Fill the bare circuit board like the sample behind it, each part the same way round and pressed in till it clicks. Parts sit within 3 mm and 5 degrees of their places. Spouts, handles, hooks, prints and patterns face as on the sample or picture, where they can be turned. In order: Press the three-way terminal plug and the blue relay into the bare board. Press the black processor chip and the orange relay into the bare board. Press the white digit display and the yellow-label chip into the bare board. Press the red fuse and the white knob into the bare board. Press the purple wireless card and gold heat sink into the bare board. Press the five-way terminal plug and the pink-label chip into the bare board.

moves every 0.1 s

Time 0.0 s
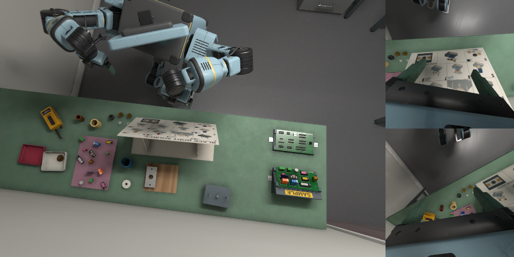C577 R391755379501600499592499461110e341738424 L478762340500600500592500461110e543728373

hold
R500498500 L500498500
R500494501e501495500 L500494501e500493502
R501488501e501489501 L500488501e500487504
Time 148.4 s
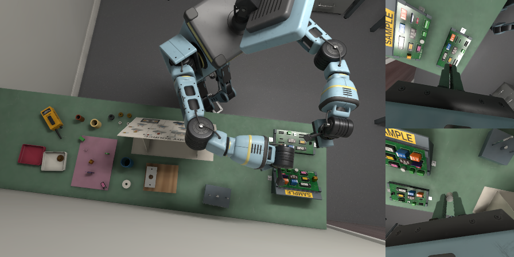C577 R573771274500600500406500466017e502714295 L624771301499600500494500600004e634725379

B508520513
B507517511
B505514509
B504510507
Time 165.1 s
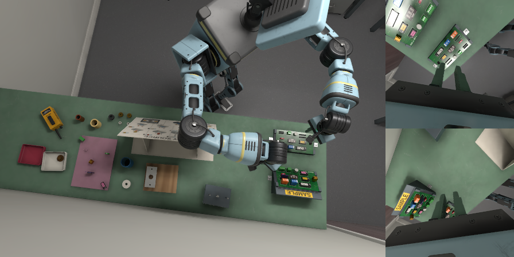C577 R568771278500600500433500574018e494711295 L626775307500600499460500592024e641727383

R500500500500510500500 L500488500501492500500
R500500500500504500500 L500495500
L500499500500499500500
R500501500500500500500
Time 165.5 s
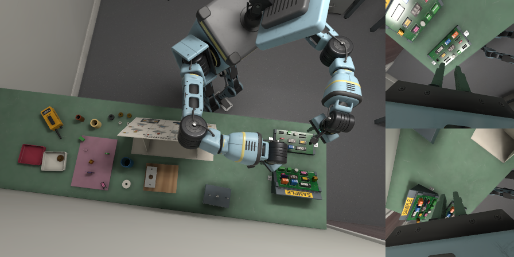C577 R568771278500600500440500580018e494711295 L626771307500600500454500589024e640726383

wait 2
R500500500
hold
B500498497
B499494494
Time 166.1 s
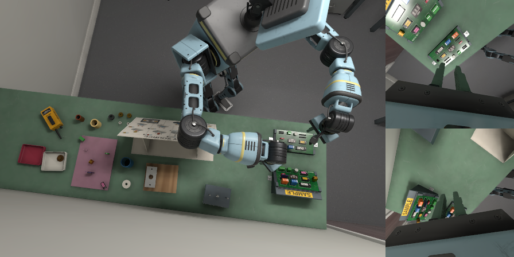C577 R567771278500600500440500580018e494711295 L625771306500600500454500589024e640726382

L499500499 B498490491
B497488488
B496485484
B496482481
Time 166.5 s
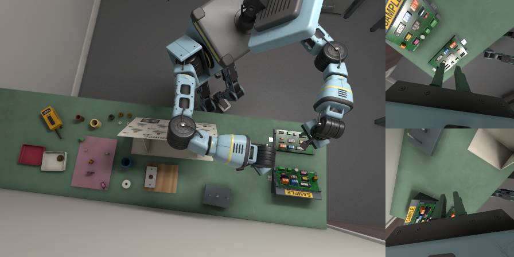C577 R556771274500600500444500583018e484711295 L615771300500600500458500591024e633726376

B495479478
B495477476
B494474473
B493472471
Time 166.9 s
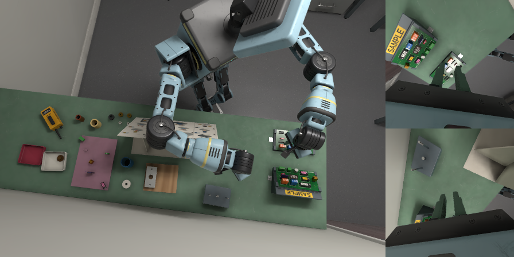C577 R535771269500600500450500587018e466711295 L596771290500600500465500594024e620726365

B493470469
B492468467
B492467465
B491466464
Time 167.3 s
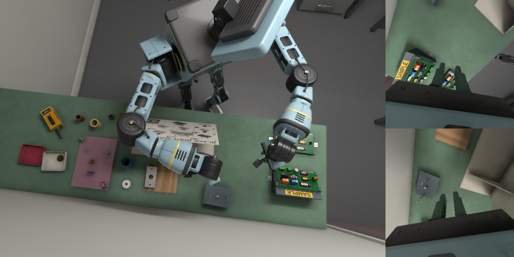C577 R506771264500600500459500591018e441711297 L569771279500600500475500597024e601726352

B491463462
B491463461
B490462460
B490461459
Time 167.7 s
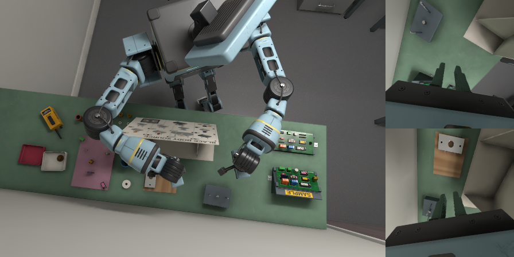C577 R472772263500600500470500596018e412711303 L536771270500600500486500599024e577726339

B490460459
B490460459
B490461460
B490461459
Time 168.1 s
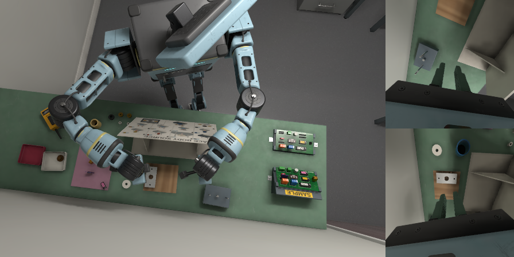C577 R436772266500600500483500598018e381711313 L501771265500600500499500600024e550726328

B491463461
B491464462
B491464462
B492465464
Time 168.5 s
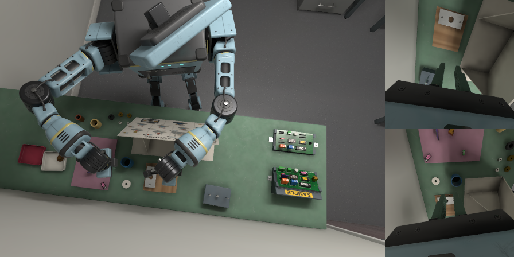C577 R403771272500600500494500600018e354711326 L468771264500600500510500599024e524726321

B492467466
B492469468
B493471469
B494473472
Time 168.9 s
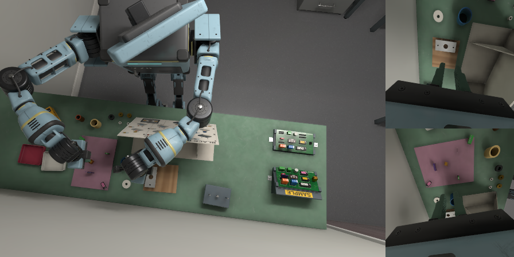C577 R377771281500600500504500600018e333711339 L440771267500600500520500598024e501726317

B494475474
B495478477
B495481480
B496483482
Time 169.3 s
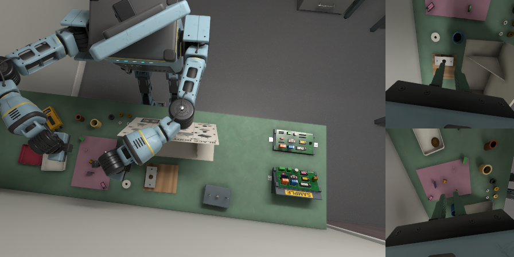C577 R361771287500600500510500599018e318711350 L423771269500600500526500597024e484726316

B497486485
B498489488
B498492492
B499495495
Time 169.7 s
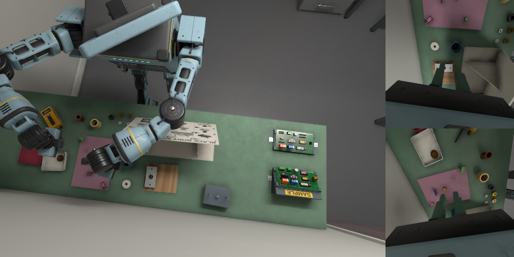C577 R351772292500600500514500599018e311711356 L413771271500600500530500596024e476726316

hold
hold
hold
R501503498 L500500500500497500500
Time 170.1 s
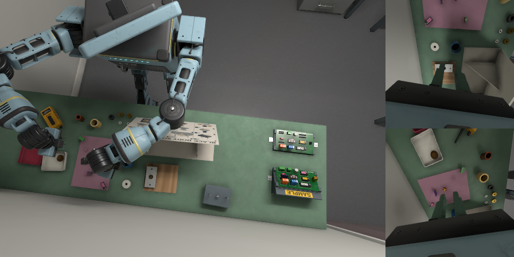C577 R351772292500600500514500599018e310711357 L412771272500600500529500596024e475726316

R502508495 L499500501500493500500
R505515489 L499500500500488500500
R507521484 L500500499500482500500
R510530478500499500500 L501500499500476500500
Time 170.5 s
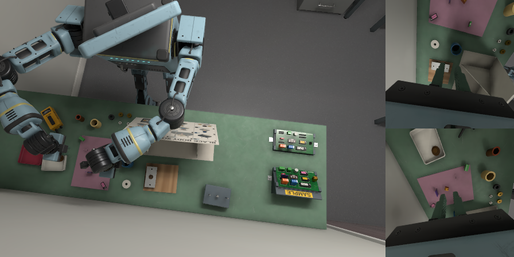C577 R353779287500600500514500599018e313713352 L412771272500600500508500600024e475726316

R512536473 L500500500500473500500
R514540471 L500500500500472500500
R514542470 L500500500500471500500
R513541471499499500500 L500500500500471500500
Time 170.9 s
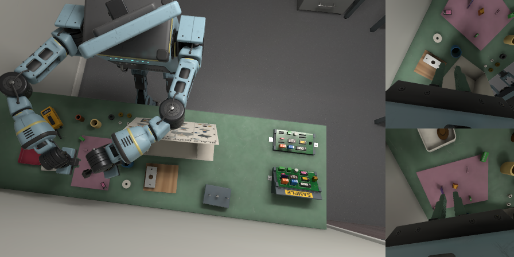C577 R358794275500600500513500599018e324723341 L412771272500600500471500596024e475725316

R512539474 L500500500500471500500
R510532480 L500500500500474500500
R507525486500499499500 L500500500500478500500
R504516492 L500500500500485500500
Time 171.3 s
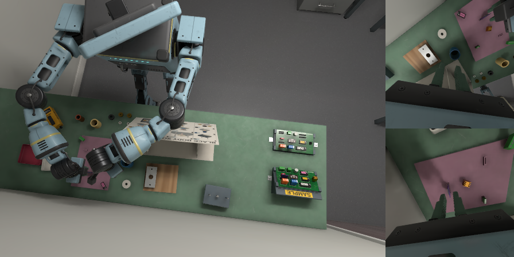C577 R362809266501600500512499599018e334733334 L412771272500600500434500575024e475725316

R502510496 L500500500500492500500
L500500500500496500500
R500501499
hold
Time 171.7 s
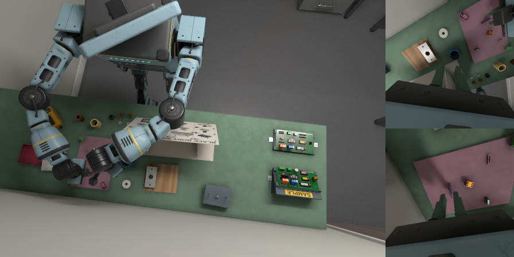C577 R362811265501600500512500599018e335735333 L412771272500600500430500572024e475725316

hold
R500502500
R500504500
R500507501
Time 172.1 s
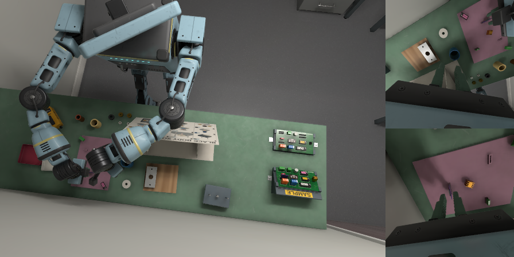C577 R362812265501600500512500599018e336736333 L412771272500600500430500572024e475725316

R500510501
R499512500
R500511500
R500508500
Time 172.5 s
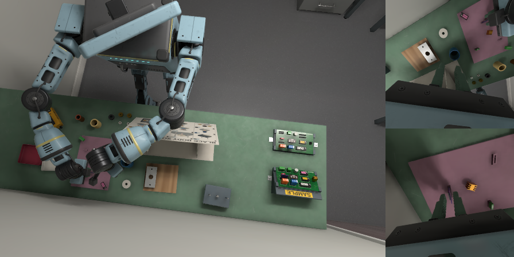C577 R362817265501600500512500599018e336738333 L412771272500600500430500572024e475725316

R500505500
hold
R500501500
R500500500500500500482
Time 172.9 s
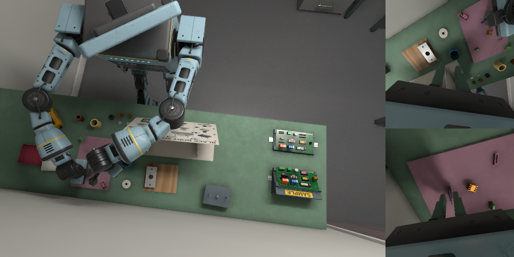C577 R362818265501600500512500599018e336739333 L412771272500600500430500572024e475725316

hold
hold
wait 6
R499500501
hold
